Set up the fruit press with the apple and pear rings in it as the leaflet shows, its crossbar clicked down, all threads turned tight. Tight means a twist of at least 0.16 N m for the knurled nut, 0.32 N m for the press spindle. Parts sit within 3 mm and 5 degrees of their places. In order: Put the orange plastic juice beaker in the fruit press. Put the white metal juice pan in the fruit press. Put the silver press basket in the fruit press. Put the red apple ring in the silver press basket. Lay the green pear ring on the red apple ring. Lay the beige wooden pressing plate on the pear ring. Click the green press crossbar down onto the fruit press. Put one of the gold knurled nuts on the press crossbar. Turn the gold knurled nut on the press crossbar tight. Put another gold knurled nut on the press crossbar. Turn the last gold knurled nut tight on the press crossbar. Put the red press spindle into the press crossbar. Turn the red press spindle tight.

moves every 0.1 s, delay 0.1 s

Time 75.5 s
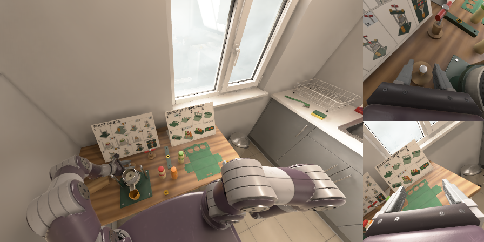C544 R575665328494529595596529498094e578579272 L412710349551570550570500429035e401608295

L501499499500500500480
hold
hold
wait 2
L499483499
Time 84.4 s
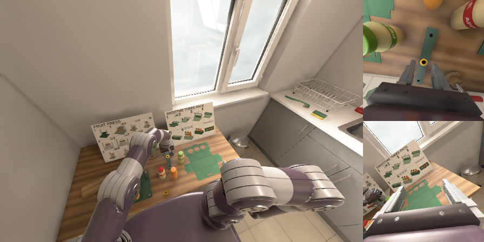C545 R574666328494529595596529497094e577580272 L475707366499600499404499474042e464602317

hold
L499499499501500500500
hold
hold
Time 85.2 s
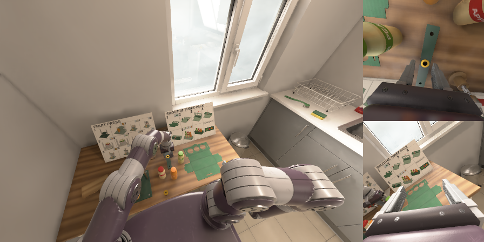C545 R574665328493529595596529498094e577580272 L475711367500600500403499476042e464605318

L498515500
L499511500
L499505499
hold
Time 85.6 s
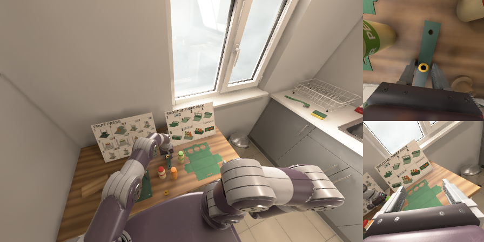C545 R574665328494529595596529498094e577580272 L474717367500600499403500477042e463611318

hold
L500499499
L500500499500500500460
L500500499500500500460
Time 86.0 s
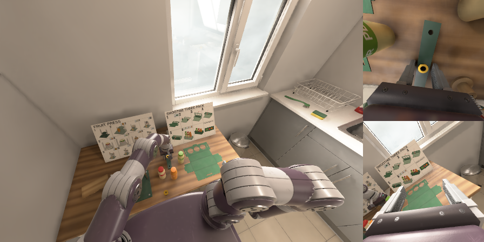C545 R574665328494529595596529498094e577580272 L474718367500600500403500477040e463611319

L499499499500500500470
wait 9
L499481499
L498462498
L497443498501502500500
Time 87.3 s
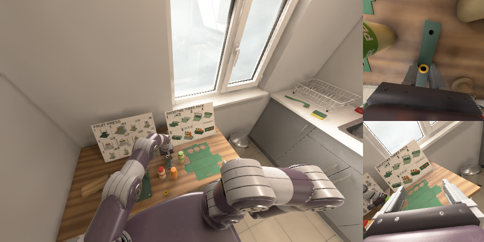C545 R574666328494529595596529498094e577580272 L474716366500600499403500477030e463609318

L495434493500505500500
L493429491500508500500
L490431488500510500500
L483437480500516500500
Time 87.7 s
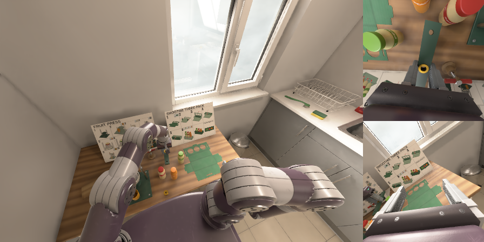C545 R574665328493529596596529498094e577580272 L472691364500600500401501484030e461587314

L476442473500523500500
L472446467499527501500
L471449465499528501500
L471462464499528501500
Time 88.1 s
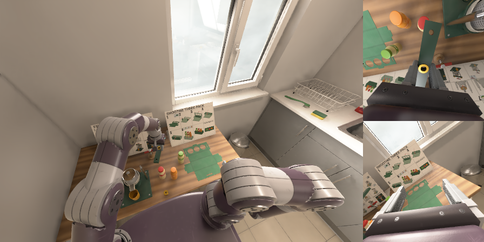C545 R574665328493529595596529498094e577580272 L463668354501600501401501514030e455565302

L470476464500528500500
L469487464499528500500
L468492463500528501500
L466496461500528501500
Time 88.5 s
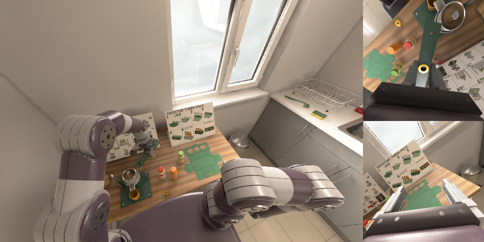C544 R574665328493529596596529498094e577580272 L451657340501600500415501552030e448552290

L466497460500529501500
L465498459499529501500
L464499458499527501500
L468504463500523501500
